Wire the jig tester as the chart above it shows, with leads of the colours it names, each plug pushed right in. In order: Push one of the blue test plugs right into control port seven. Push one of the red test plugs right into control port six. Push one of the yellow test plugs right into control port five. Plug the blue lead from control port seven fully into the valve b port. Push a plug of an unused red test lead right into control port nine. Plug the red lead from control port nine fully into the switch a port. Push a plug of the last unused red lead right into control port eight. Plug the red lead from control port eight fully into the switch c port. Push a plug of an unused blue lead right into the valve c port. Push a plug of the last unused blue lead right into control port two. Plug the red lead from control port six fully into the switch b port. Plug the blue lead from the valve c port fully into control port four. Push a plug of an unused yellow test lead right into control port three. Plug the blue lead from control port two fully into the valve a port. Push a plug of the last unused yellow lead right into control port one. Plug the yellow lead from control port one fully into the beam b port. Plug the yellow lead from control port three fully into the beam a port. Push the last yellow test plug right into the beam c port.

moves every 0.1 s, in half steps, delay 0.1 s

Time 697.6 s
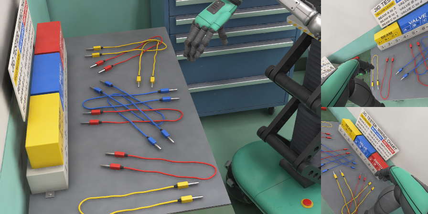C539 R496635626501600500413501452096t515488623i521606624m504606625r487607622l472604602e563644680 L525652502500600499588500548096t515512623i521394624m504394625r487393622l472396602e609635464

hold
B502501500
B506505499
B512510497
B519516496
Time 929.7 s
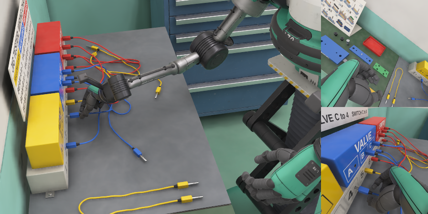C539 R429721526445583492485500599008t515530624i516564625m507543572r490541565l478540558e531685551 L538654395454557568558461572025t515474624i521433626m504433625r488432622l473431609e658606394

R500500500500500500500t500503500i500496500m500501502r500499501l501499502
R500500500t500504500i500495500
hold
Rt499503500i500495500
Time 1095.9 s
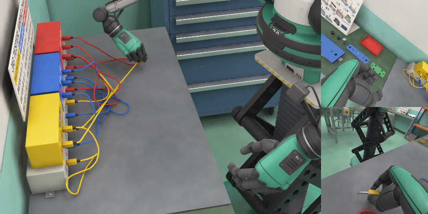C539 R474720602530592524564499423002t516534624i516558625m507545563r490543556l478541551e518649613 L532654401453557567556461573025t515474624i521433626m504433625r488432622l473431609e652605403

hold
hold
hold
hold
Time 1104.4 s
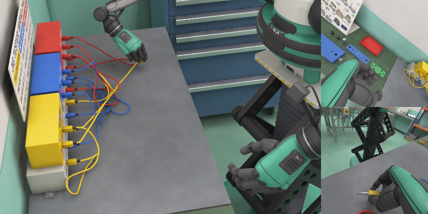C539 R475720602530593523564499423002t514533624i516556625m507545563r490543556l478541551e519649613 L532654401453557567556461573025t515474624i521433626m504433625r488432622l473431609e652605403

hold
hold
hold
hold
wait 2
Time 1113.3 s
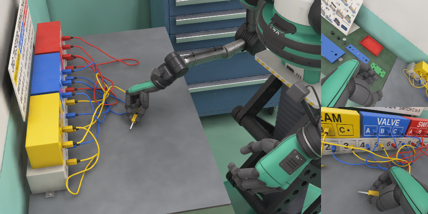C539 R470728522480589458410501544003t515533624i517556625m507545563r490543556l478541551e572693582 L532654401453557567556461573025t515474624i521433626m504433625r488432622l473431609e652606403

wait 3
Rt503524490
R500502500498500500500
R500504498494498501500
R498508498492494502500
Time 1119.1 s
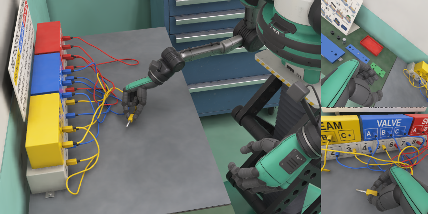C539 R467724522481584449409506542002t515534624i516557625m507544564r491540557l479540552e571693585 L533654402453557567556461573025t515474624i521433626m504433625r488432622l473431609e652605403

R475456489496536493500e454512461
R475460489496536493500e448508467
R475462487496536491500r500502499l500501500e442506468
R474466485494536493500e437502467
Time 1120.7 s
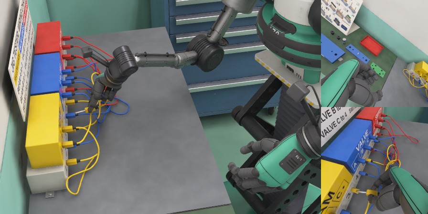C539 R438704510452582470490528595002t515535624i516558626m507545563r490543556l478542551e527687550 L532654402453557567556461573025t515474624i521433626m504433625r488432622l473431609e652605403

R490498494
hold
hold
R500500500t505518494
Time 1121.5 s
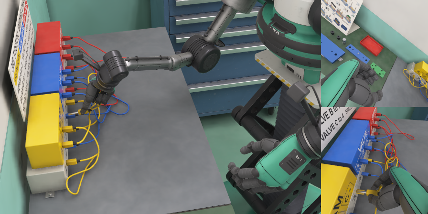C539 R435704508449582475498528596002t515535624i516558626m507545563r490543556l478542551e524684545 L532654401453557567556461573025t515474624i521433626m504433625r488432622l473431609e652606403

hold
hold
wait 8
R498500498500506500500
R495500497498514502500
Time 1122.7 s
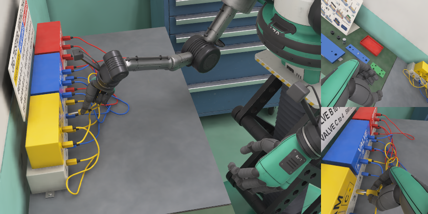C539 R435704508449582475498528596002t515535624i516558626m507545563r490543556l478542551e524684545 L532654401453557567556461573025t515474624i521433626m504433625r488432622l473431609e652606403

R492500493498514502500
R490500494
R491500496
R491500498
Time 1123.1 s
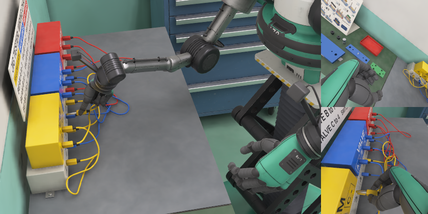C539 R433704507446582478505529596002t515535624i516558626m507545563r490543556l478542551e523683543 L532654401453557567556461573025t515474624i521433626m504433625r488432622l473431609e652606403

R491500498
R491500498
R491500498
R491500498
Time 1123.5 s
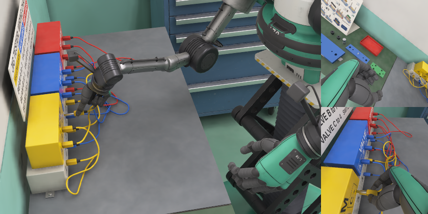C539 R432704507446582478505529596002t515535624i516558626m507545563r490543556l478542551e522682542 L533654402453557567556461573025t515474624i521433626m504433625r488432622l473431609e652606403

R491500498
R493498497
R491498498
R489500498
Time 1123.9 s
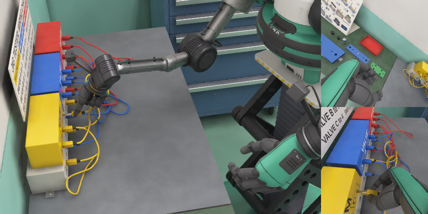C539 R430704507446582478505529596002t515535624i516558626m507545563r490543556l478542551e521681541 L533654402453557567556461573025t515474624i521433626m504433625r488432622l473431609e652606403

R489500498
R489500498
R489500498
R487500497t506517494
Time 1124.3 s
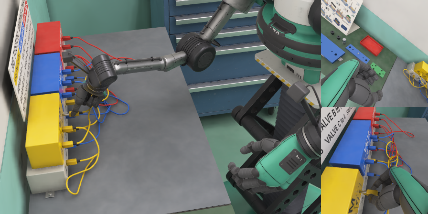C539 R428705506447582478505529596002t514535624i516559626m507545563r490543556l478542551e520679540 L533654402453557567556461573025t515474624i521433626m504433625r488432622l473431609e652606403

hold
R491500498
hold
hold
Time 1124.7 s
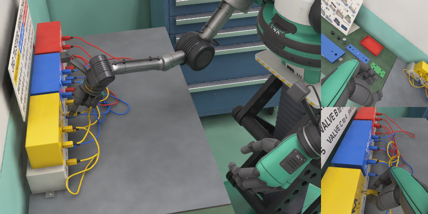C539 R427704506446582478505529596002t515535624i516559626m507545563r490543556l478542551e519678540 L533654402453557567556461573025t515474624i521433626m504433625r488432622l473431609e652606403

hold
R498500498t504510497i502488496
Rt500502500i500498500
Rt500499500i500501500
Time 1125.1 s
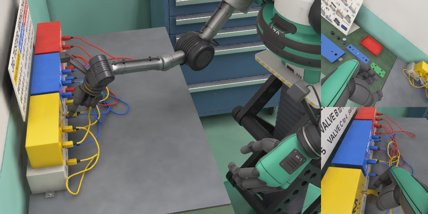C539 R426704506446582478505529596002t515535624i516559626m507545563r490543556l478542551e519678540 L533654402453557567556461573025t515474624i521433626m504433625r488432622l473431609e652606403

Rt500498500i500501500
Rt501497500i500501499
Rt501497500i500501499
Rt500497500i499503499
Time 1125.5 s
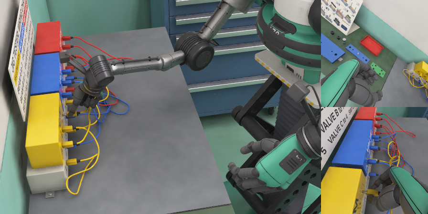C539 R426704506446581478505529596005t514533624i515562626m507545563r490543556l478542551e519678540 L532654401453557567556461573025t515474624i521433626m504433625r488432622l473431609e652606403

hold
Rt500499500
Ri500501500m500499503r500498502l500499502
Rt500499500m500498504r500499504l501498503
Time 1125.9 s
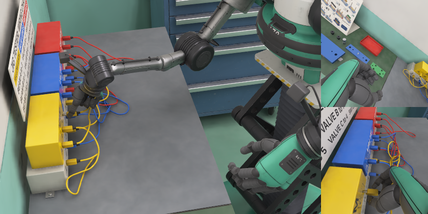C539 R426705506446581478505529596009t515531624i515565625m507545564r490543556l478542551e519678540 L533654401453557567556461573025t515474624i521433626m504433625r488432622l473431609e652606403

R502500502m500499507r500497505l501498506
R507500503500496500500i500499500m500501505r500499506l500499503
R515500505500488502500m500500504r500500504
R522500507499480504500r500500504l500500502
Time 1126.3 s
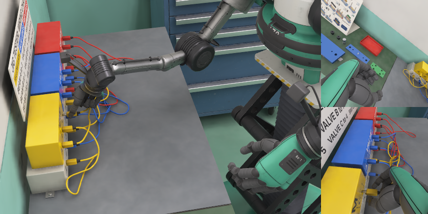C539 R427705506447581477503529596010t515530624i515565625m507544570r490540562l478540556e519679540 L532654401453557567556461573025t515474624i521433626m504433625r488432622l473431609e652606403

R525500509499478504500m500500502r500500502e522528544
R522500507499480504500m500500502r500500502e514520544
R513500503l500500502e506510527
R504500499500496500500m499500502r500500501
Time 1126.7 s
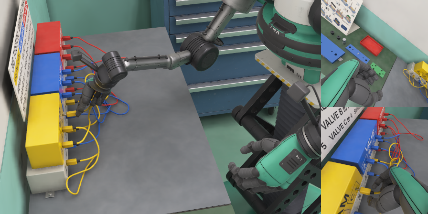C539 R432705507448580469489529595009t515530624i515565625m507543572r490540565l478540558e523684548 L533654402453557567556461573025t515474624i521433626m504433625r488432622l473431609e652605403

Rm499500502
Rl501499501
hold
hold
R502500502e494500511
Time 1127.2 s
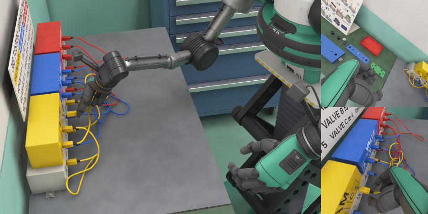C539 R432705507449580469488529595009t515530624i515565625m506543574r490540566l479539560e524684549 L532654401453557567556461573025t515474624i521433626m504433625r488432622l473431609e652605403

R502500502500498500500e492498518
Re492496518
R500498502
hold
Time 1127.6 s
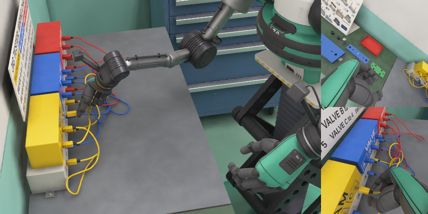C539 R432705507449580469488529595009t515530624i515565625m506543574r490540566l479539560e522684551 L532654401453557567556461573025t515474624i521433626m504433625r488432622l473431609e652605403

hold
Rt500501500i500498500
Rt500504500i500495500
hold
Rt500504500i500495500
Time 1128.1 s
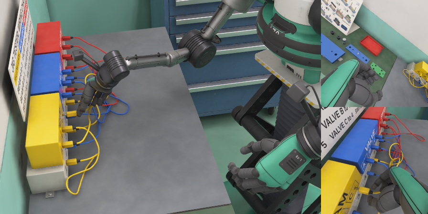C539 R432705507449580469488529595006t515532624i515562626m506543574r490540566l479539560e522684552 L532654401453557567556461573025t515474624i521433626m504433625r488432622l473431609e652605403

Rt500503500i500495500
Rt500503500i500495500
Rt500503500i501494500
Rt500503500i500499499
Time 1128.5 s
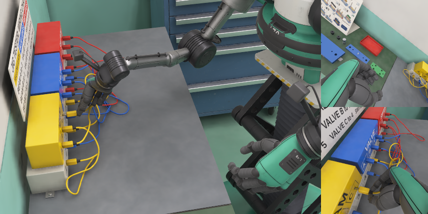C539 R432705507449580469488529595000t515536624i516557626m506543574r490540566l479539560e522684552 L532654401453557567556461573025t515474624i521433626m504433625r488432622l473431609e652605403

Rt500504500i500500499
hold
Rt500504500
Rt501502499i501496499
Rt501506498i502491498m500500498r500500498l500501498
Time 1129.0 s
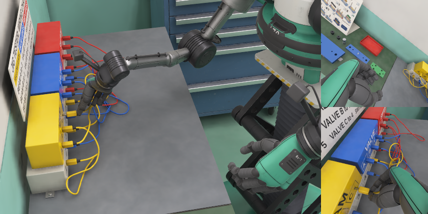C539 R432705507449580469488529595000t515539624i516557626m506543574r490540566l479539560e522684552 L532654401453557567556461573025t515474624i521433626m504433625r488432622l473431609e652605403

R498500498m501500497r500500497l500500497
R494500499
R491500498m500500497r500500497l500500498
R487500497t501506498m500500497r500501498l500501498
